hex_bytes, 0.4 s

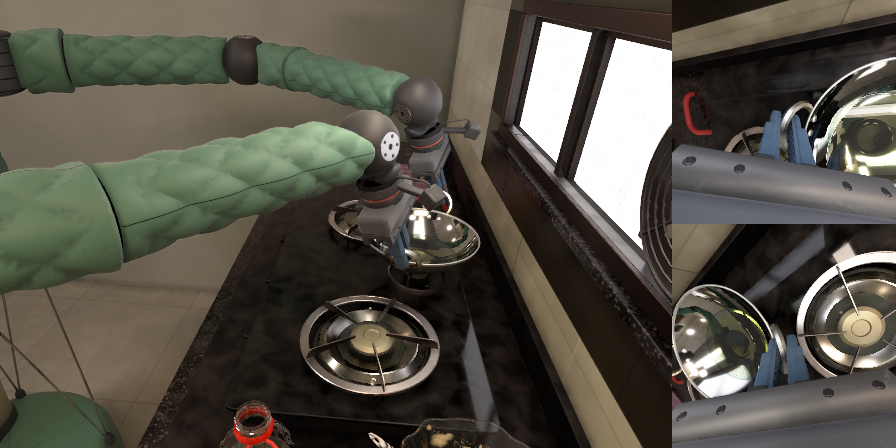R 117 381 607, 34 93 13, -41 27 -87, 9. L 224 377 838, 35 93 13, -40 27 -88, 10. Camera 499, 1 47 88, 100 -3 0

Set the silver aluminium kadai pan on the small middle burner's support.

80080D7F27F07FD7F78E38038007FE8057ED7F9B09
